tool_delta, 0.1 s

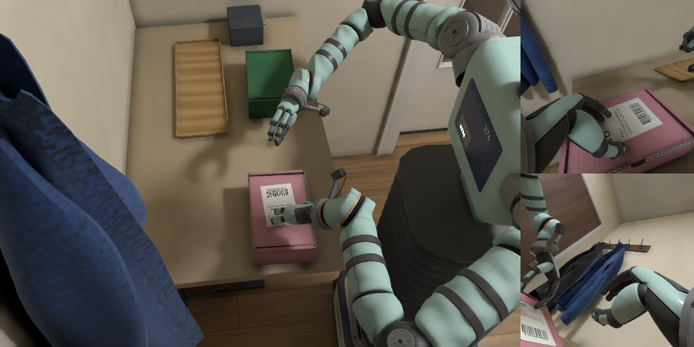R 33 850 727, -37 47 -80, -22 -88 -41, 24, tips 13 21 104, 18 58 105, 4 58 105. L 68 928 578, -4 82 57, 98 -8 19, 48, tips 13 -10 105, 18 -69 105, 1 -74 106. Base. Camera 1881, -1 80 59, 100 1 0

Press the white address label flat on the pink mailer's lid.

R486502470512498523501t500500500i500500500m500500500 L500500510500500500498t500500500i500500500m503504499 B500500500
